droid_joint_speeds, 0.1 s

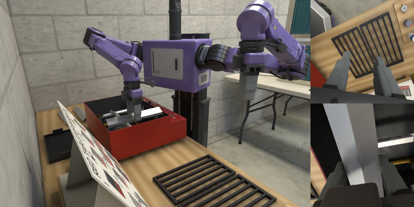R joints 113 13 68 106 -49 -82 128, 400 25 161, 1 -1 -100, -34 -94 0, 58. L joints 128 100 82 118 -7 -164 40, 340 461 315, 0 0 -100, 82 58 0, 40. Torso joints 693. Base. Camera 975 642 505, -72 -62 -33, -64 77 -4

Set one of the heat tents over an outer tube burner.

[-0.12, -0.05, -0.07, -0.03, -0.17, 0.11, 0.00, 0.45, 0.02, 0.01, -0.02, 0.01, -0.03, 0.02, -0.02, 0.57, 0.004, 0.000, 0.000, 0.00]
